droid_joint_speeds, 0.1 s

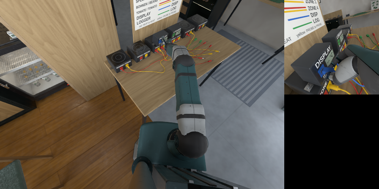R joints -5 74 49 -5 69, 918 104 921, 57 61 -55, 72 -69 -3, 2, tips 13 36 123, 15 61 125, 6 45 63. Torso joints 646. Base. Head 7 62. Camera 3 180 1579, 47 6 -88, 12 -99 0

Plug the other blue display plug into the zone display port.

[-0.02, 0.07, -0.13, 0.07, 0.01, 1.00, 0.000, 0.000, 0.000, 0.000, 0.000, 0.000, 0.000, 0.000, 0.000, 0.000, -0.002, 0.000, -0.01, 0.00, 0.00]
